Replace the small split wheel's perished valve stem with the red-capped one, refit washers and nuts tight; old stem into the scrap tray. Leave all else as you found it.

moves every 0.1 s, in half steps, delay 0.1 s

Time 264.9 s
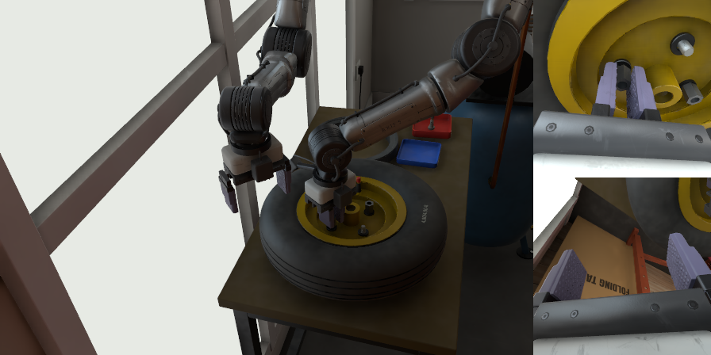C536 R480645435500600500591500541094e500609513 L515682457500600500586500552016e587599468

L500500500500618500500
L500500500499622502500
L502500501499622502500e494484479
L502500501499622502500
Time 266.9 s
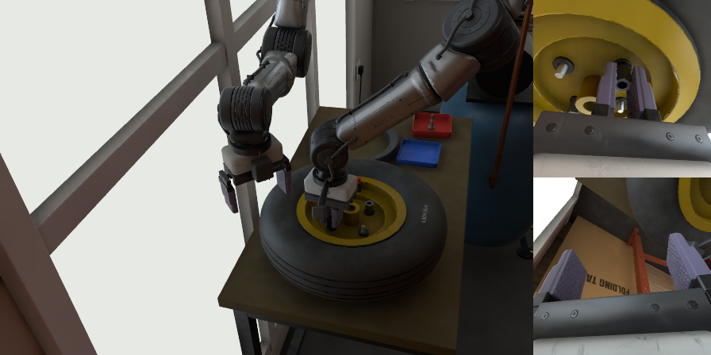C536 R480645435500600500591500541094e500609513 L515683457500600500419500558016e579586456

L500500500500624500500e491488495
L500500500500616500500
L500500500500574500500
L500500500500530500500
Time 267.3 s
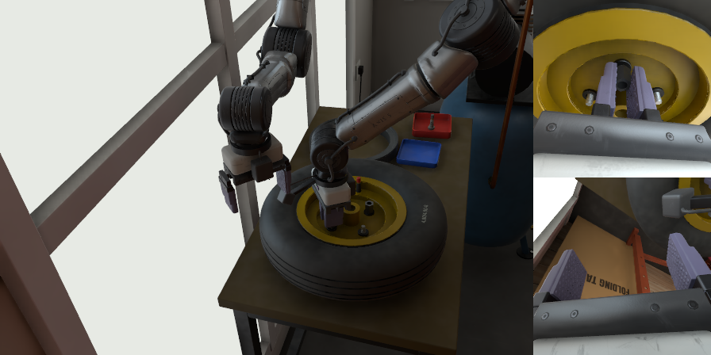C536 R480645435500600500591500541094e500609513 L515683457500600500488500599016e578584455

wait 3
L500500500500500500510
L500500500500500500508
hold
hold
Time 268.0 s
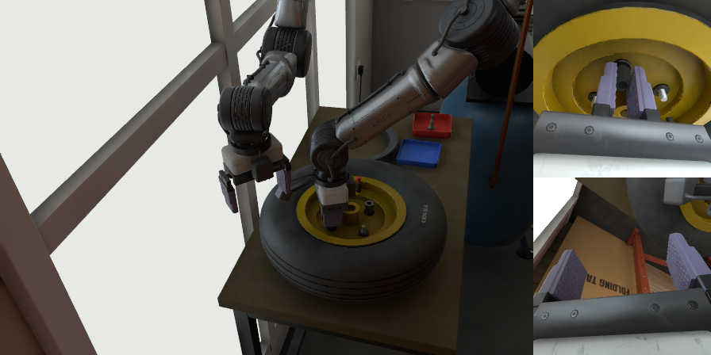C536 R480645435500600500591500541094e500609513 L515683457500600500493500600016e578584455

hold
hold
L500500500500492500500
L498500499500452500500
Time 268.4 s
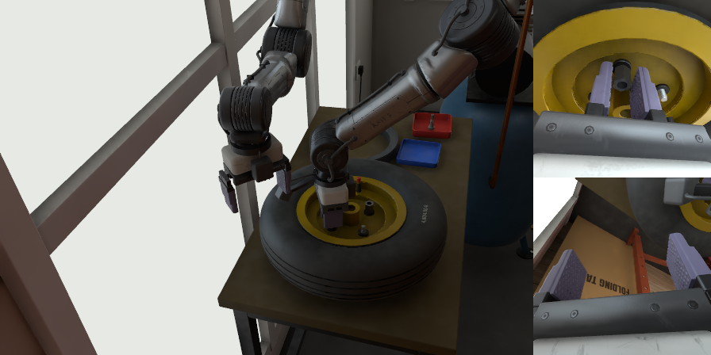C536 R480645435500600500591500541094e500609513 L515683457500600500493500600024e578584455

L498500499500406500500
L498500499500382500500e503506505
L500500497500378500500
L500500497500378500500
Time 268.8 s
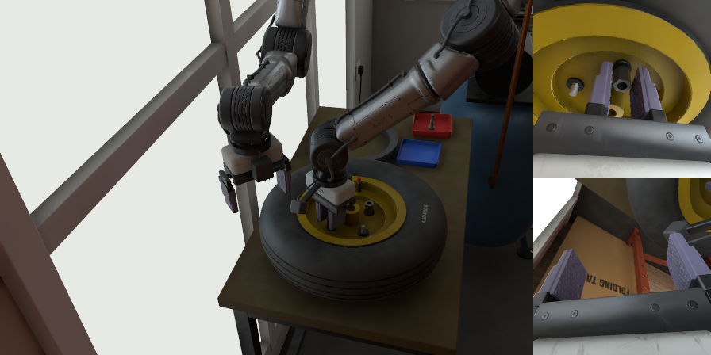C536 R480645435500600500591500541094e500609513 L515683457500600500434500575024e579585456

L503502500500378500500e509508502
L503500503500376500500
L500498503500376500500
L499500504500378500500
